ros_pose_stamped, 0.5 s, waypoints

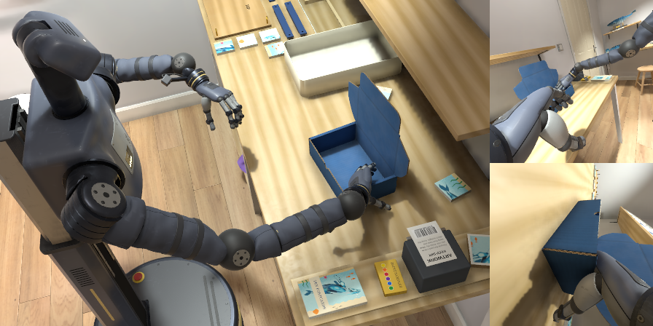R 739 -58 805, 73 10 -67, -12 99 2, 96, tips 15 -12 123, 21 106 124, 4 106 125, -13 107 122, -28 105 102. L 362 216 926, 4 -57 -82, -71 56 -42, 70, tips 15 -4 124, 21 -89 125, 4 -89 125, -13 -90 122, -27 -91 109. Base. Camera 350 -924 2030, 3 66 -75, 97 -19 -13
right_pose: {position: {x: 0.7393, y: -0.0580, z: 0.8050}, orientation: {x: -0.049, y: 0.914, z: 0.032, w: 0.402}}
right_gripper: {position: 0.0960}
right_thumb: {thumb_x: 0.0149, thumb_y: -0.0120, thumb_z: 0.1228}
right_index: {index_x: 0.0213, index_y: 0.1058, index_z: 0.1242}
right_middle: {middle_x: 0.0036, middle_y: 0.1064, middle_z: 0.1254}
right_ring: {ring_x: -0.0127, ring_y: 0.1072, ring_z: 0.1217}
right_little: {little_x: -0.0284, little_y: 0.1049, little_z: 0.1019}
left_pose: {position: {x: 0.3624, y: 0.2158, z: 0.9264}, orientation: {x: 0.376, y: -0.877, z: 0.283, w: 0.098}}
left_gripper: {position: 0.0699}
left_thumb: {thumb_x: 0.0149, thumb_y: -0.0044, thumb_z: 0.1242}
left_index: {index_x: 0.0209, index_y: -0.0894, index_z: 0.1253}
left_middle: {middle_x: 0.0038, middle_y: -0.0890, middle_z: 0.1252}
left_ring: {ring_x: -0.0130, ring_y: -0.0896, ring_z: 0.1215}
left_little: {little_x: -0.0274, little_y: -0.0910, little_z: 0.1086}
base: {forward: 0.0000, left: 0.0000, turn_left: 0.000}

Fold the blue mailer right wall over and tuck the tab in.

right_pose: {position: {x: 0.7372, y: -0.0595, z: 0.8245}, orientation: {x: -0.049, y: 0.932, z: 0.030, w: 0.359}}
right_thumb: {thumb_x: 0.0154, thumb_y: -0.0119, thumb_z: 0.1235}
right_index: {index_x: 0.0213, index_y: 0.1058, index_z: 0.1244}
right_middle: {middle_x: 0.0036, middle_y: 0.1066, middle_z: 0.1254}
right_ring: {ring_x: -0.0126, ring_y: 0.1064, ring_z: 0.1216}
right_little: {little_x: -0.0283, little_y: 0.1049, little_z: 0.1019}
left_pose: {position: {x: 0.3627, y: 0.2157, z: 0.9263}, orientation: {x: 0.376, y: -0.877, z: 0.283, w: 0.098}}
left_thumb: {thumb_x: 0.0149, thumb_y: -0.0050, thumb_z: 0.1241}
left_index: {index_x: 0.0211, index_y: -0.0890, index_z: 0.1251}
left_middle: {middle_x: 0.0038, middle_y: -0.0891, middle_z: 0.1251}
left_ring: {ring_x: -0.0129, ring_y: -0.0891, ring_z: 0.1215}
left_little: {little_x: -0.0274, little_y: -0.0912, little_z: 0.1088}
